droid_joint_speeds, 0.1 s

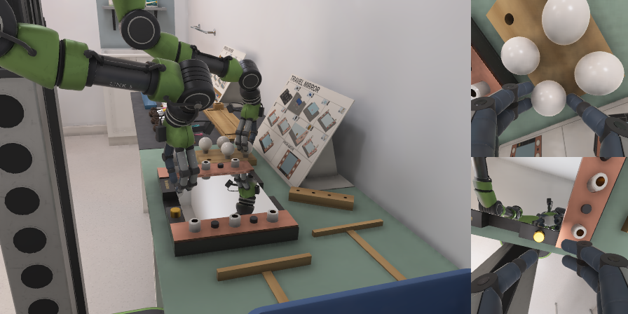R joints -13 -35 112 40 -84 76, 195 -123 132, 0 0 -100, 34 -94 0, 31, tips 0 -24 145, 12 23 146, -12 23 146. L joints 3 4 69 -21 -58 -125, 471 249 61, -17 -20 -97, 63 73 -26, 42, tips 0 30 145, 12 -29 147, -12 -29 146. Torso joints 837. Base. Camera 90 -908 505, 27 89 -37, 96 -28 3

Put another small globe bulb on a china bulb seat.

[0.00, 0.00, 0.00, 0.00, 0.00, 0.00, 0.76, 0.000, 0.000, 0.000, 0.000, 0.000, 0.000, 0.000, 0.000, 0.000, 0.00, 0.00, 0.00, 0.00, 0.00, 0.00, 0.80, 0.000, 0.031, 0.000, 0.000, 0.010, 0.000, 0.000, 0.013, 0.000, 0.000, 0.000, 0.000, 0.00]
